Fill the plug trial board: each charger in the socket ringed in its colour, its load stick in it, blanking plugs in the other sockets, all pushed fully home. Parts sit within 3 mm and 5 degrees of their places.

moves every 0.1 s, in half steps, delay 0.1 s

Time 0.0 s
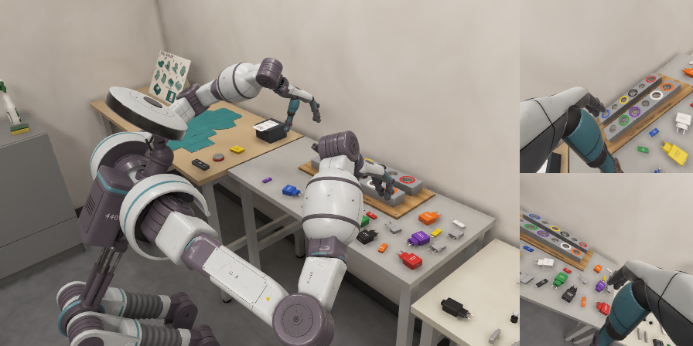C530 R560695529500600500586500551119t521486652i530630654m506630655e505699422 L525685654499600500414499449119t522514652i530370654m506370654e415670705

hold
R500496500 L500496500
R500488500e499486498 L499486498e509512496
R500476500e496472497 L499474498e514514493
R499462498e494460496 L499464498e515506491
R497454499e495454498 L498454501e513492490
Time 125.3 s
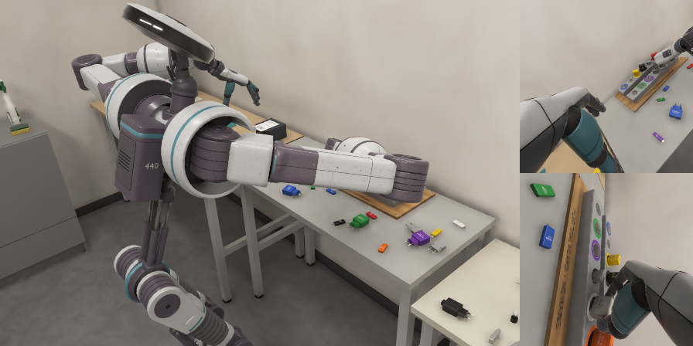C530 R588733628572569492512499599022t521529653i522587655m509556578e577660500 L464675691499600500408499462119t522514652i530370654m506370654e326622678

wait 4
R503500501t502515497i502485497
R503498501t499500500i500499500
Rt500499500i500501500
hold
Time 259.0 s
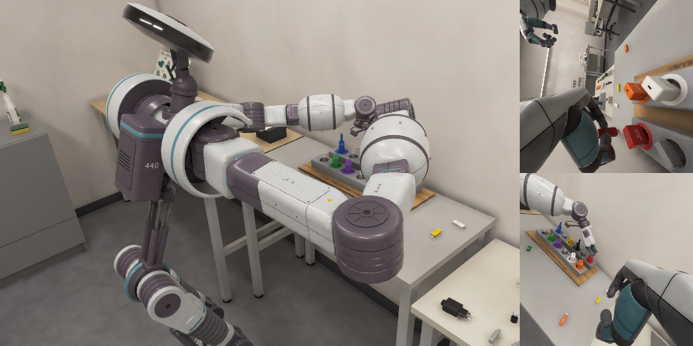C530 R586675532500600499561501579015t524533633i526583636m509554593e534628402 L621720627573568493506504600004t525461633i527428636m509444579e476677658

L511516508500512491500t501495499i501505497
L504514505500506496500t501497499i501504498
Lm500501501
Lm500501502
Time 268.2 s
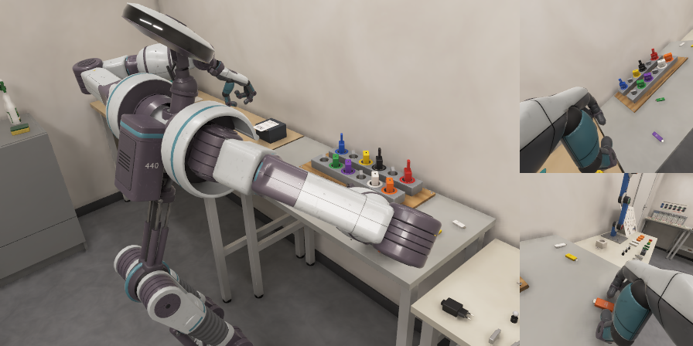C530 R578754545520594527581500441015t524533633i526583636m509554593e563660443 L464675691499600500408499462015t524467633i526418635m509445592e326626678

hold
hold
R500504500498500501500
hold
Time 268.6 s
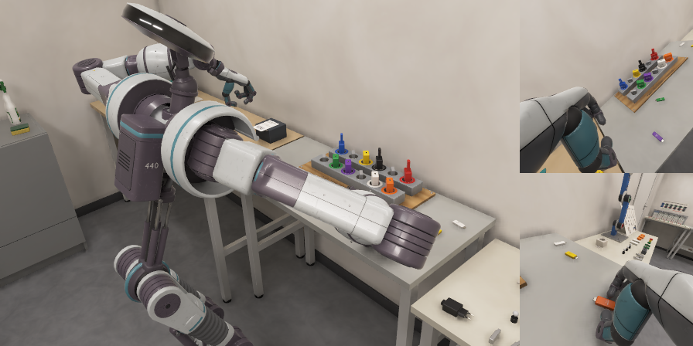C530 R578756545520594528581500442015t525534633i526583635m509554593e563661443 L464675691499600500408499462015t524467633i526418635m509445592e326626678

Rt499500500
Rt499502500i500497500
R500502500t500504500i501495500
hold
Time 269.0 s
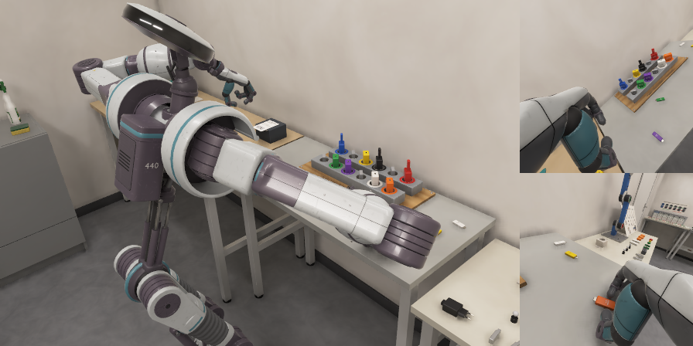C530 R578756545520594527581500442014t524534633i526582635m509554593e563661443 L464675691499600500408499462015t524467633i526418635m509445592e326626678

Rt500503500i501495500
Ri500495500
Rt499502500i500495500
Rt499502500i500495500
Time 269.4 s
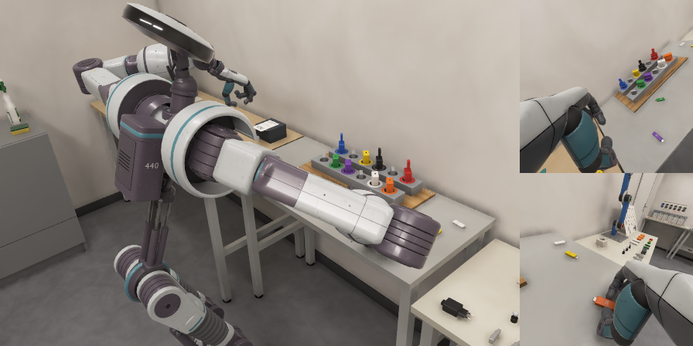C530 R578756545520594527581500442006t525538633i527575635m509554593e563661443 L464675691499600500408499462015t524467633i526418635m509445592e326626678

Rt499499500i500499499
Rt500501499i500498498m500500498
Rt501504498i501495497m500499496
Rt501505498
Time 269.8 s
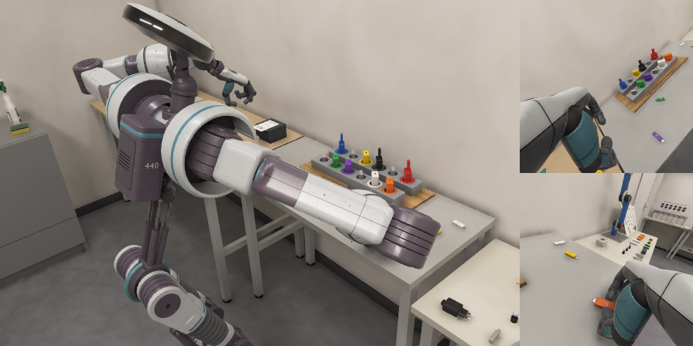C530 R578756545520594527581500441006t524538632i527574635m509554593e563661443 L464675691499600500408499462015t524467633i526418635m509445592e326626678

Rt501505499m500500496
Rt500503500i500497499m500500496
Rt500502500m500500496
R500500500m500500496
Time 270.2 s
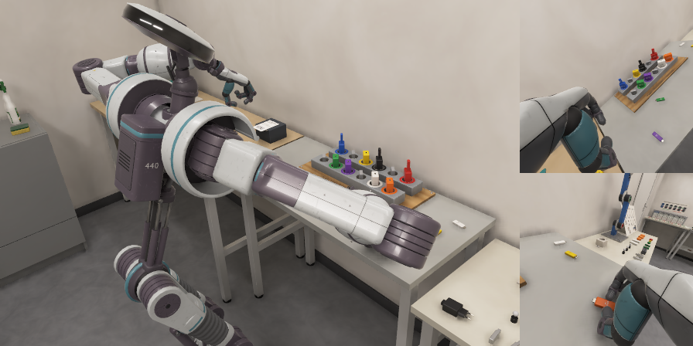C530 R578756545520594527581500441004t525539632i527573635m509554587e563661443 L464675691499600500408499462015t524467633i526418635m509445592e326626678

R500500500m500500496
R501494502m500501497e504492503
R503486505499496503500e505486502
R505476515494490505500
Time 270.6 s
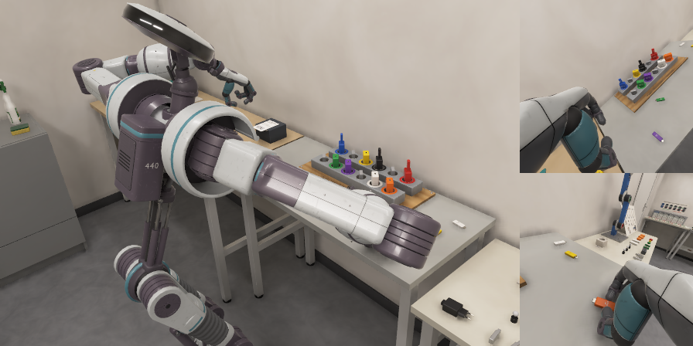C530 R578756545520594527581500442005t525538633i527573635m509554583e564661443 L464675691499600500408499462015t524467633i526418635m509445592e326626678

R508470523486482509500
R514460540479470512500
R520456552474460515500
R522456561468454513500
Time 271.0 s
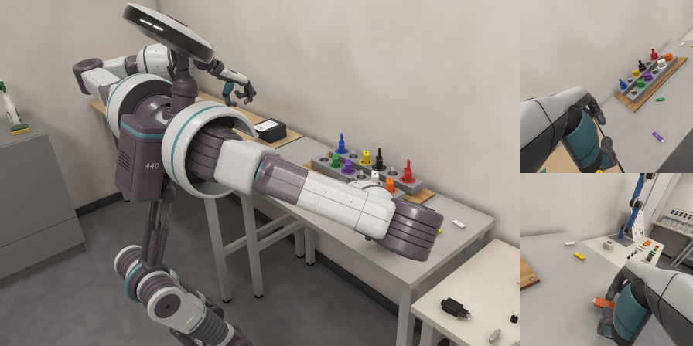C530 R579750549512597521588500452005t525538633i527573635m509555582e566657445 L464675691499600500408499462015t524467633i526418635m509445592e326626678

R523458564464452512500i500497499e533470562
R522462565462452509500t500503499m500501499e536468572
R522462567463452506500
R517466565461452503500t501504499
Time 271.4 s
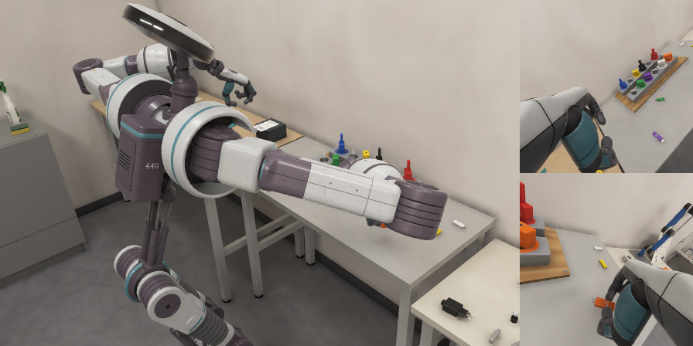C530 R583742560501600498599499483005t524538633i527573635m509555582e572651457 L464675691499600500408499462015t524467633i526418635m509445592e326626678

R517466565462452500500t501503499m500500499
R516468563463450495500t501504499
R516470563464450493500i501496498m500500498e520470581
R516470563465452487500t501505499i501495498e518466582
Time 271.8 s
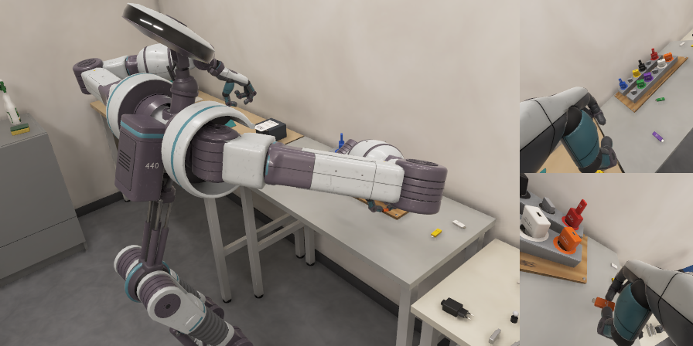C530 R587735572505596472599499517005t525539633i527573635m509555581e577647473 L464675691499600500408499462015t524467633i526418635m509445592e326626678

R516470563466452485500t500506498i501494497e515468579
R513474560467452482500e510472573
R513474560468450480500e507470567
R515474559471450476500t501507498i501492497e505468562
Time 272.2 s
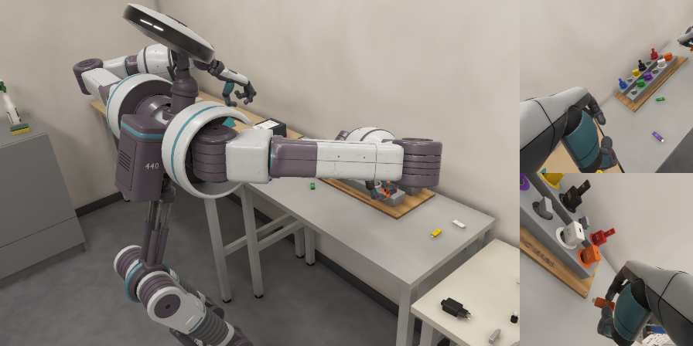C530 R591729584527585455587498549005t524539633i527573635m509555579e580641489 L464675691499600500408499462015t524467633i526418635m509445592e326626678

R514478558473452475500e502472556
R513476556476452472500e501470548
R513480556477450471500e499472540
R514484553481450469500e499478531
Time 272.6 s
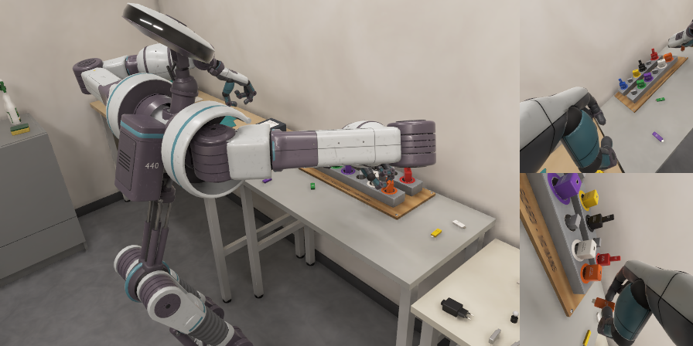C530 R596722597560566455561497579004t524539633i527572636m509555579e581633504 L464675691499600500408499462015t524467633i526418635m509445592e326626678

R516484552485452467500e499476527
R513488547487454468500
R513492542491458471500e500502500
R512498534493466477500e500524487
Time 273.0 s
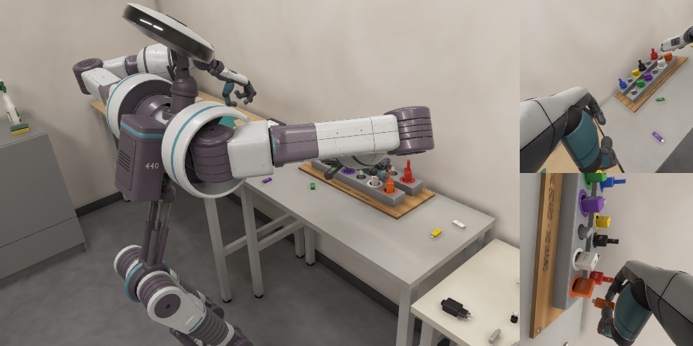C530 R599719607583547470536497593004t524539633i527572636m509555579e581630508 L464675691499600500408499462015t524467633i526418635m509445592e326626678

R509508524496474482500e500528487
R507512514499482487500e500524487
R503514507501490493500e500524487
R502510504e500516491
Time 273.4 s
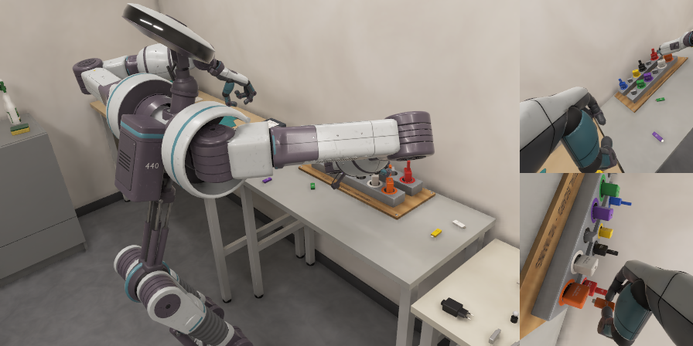C530 R601719614593534485517497599004t524539633i527572636m509555579e581634506 L464675691499600500408499462015t524467633i526418635m509445592e326626678

Rt501505498i501495497e500508496
R500500500500498500500t501503499i501496498 L500500500
Rm500500501
Rm500500502
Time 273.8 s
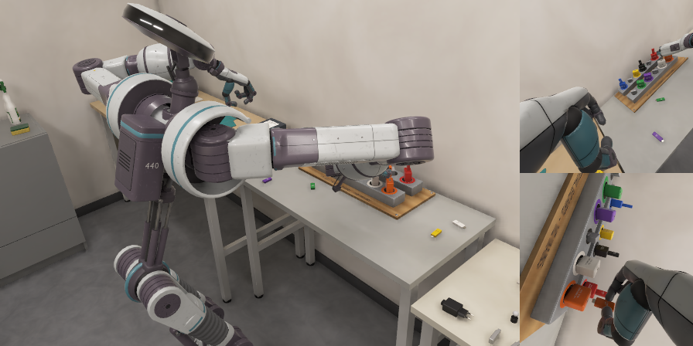C530 R602720614593533487514497599005t525539633i527573636m509555579e581636505 L464675691499600500408499462015t524467633i526418635m509445592e326626678

hold
hold
R502504499
R504508498
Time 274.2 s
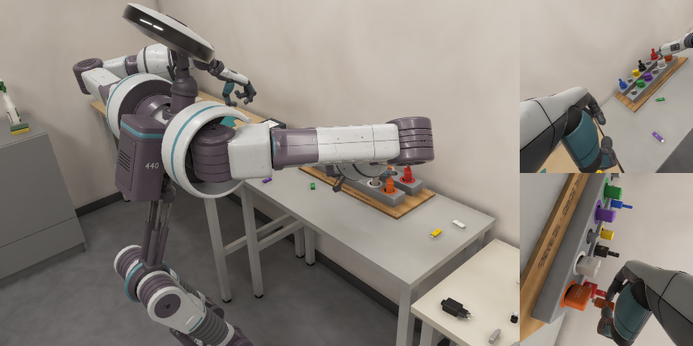C530 R602720614593533488514497599005t525539633i527573636m509555581e581636505 L464675691499600500408499462015t524467633i526418635m509445592e326626678

R504512498499502498500
R502514499
R498514501
R498510501
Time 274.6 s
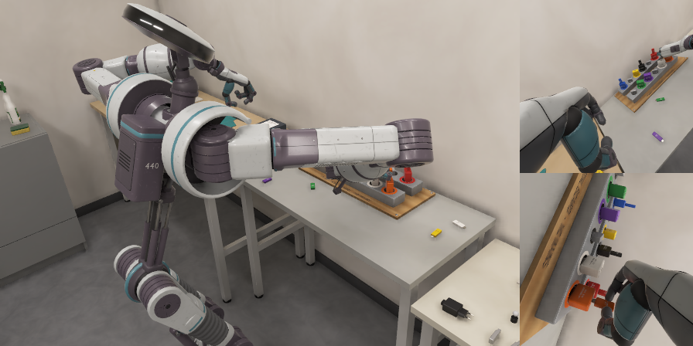C530 R602722614594533487515497599005t525539633i527573636m509556581e581638506 L464675691499600500408499462015t524467633i526418635m509445592e326626678

R500506500
hold
hold
hold
hold
